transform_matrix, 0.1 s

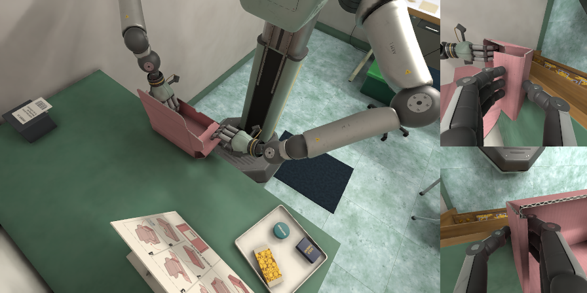R 450 -181 801, -2 24 -97, -2 97 24, 5, tips 0 -13 145, 23 10 147, 0 10 147, -23 11 146. L 442 81 844, 5 -88 -47, -3 47 -88, 28, tips 0 24 145, 23 -22 147, 0 -22 146, -23 -22 147. Base. Camera 867 364 1577, -46 -30 -84, -63 78 7
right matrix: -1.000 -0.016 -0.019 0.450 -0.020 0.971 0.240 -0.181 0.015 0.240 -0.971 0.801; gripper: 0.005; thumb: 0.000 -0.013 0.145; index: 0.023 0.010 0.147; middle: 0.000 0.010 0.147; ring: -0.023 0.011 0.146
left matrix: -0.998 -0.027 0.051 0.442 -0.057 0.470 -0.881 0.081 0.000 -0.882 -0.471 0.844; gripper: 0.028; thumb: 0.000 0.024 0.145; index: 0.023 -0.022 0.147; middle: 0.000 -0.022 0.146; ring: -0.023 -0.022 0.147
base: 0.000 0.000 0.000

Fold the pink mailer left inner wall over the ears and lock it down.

right matrix: -1.000 -0.016 -0.019 0.450 -0.020 0.970 0.242 -0.181 0.015 0.243 -0.970 0.801; gripper: 0.000; thumb: 0.000 -0.003 0.141; index: 0.023 0.005 0.145; middle: 0.000 0.003 0.144; ring: -0.023 0.007 0.145
left matrix: -0.999 -0.031 0.043 0.442 -0.052 0.599 -0.799 0.061 -0.001 -0.800 -0.600 0.853
